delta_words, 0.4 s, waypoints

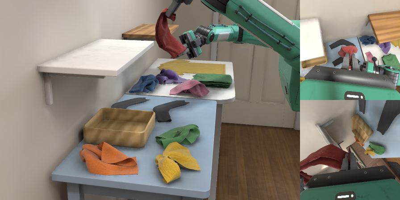R 120 275 1490, -62 29 -73, 45 89 -3, 4. L 81 111 1489, -49 81 33, 56 0 83, 7. Base. Camera 1328, 0 31 95, 100 -1 0

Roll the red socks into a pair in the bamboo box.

R right 2 up 2 near 3 tipaway 8 ccw 4 tipleft 12 close 3 L left 8 down 16 away 10 tipnear 1 cw 1 tipright 2 close 1 B500500500
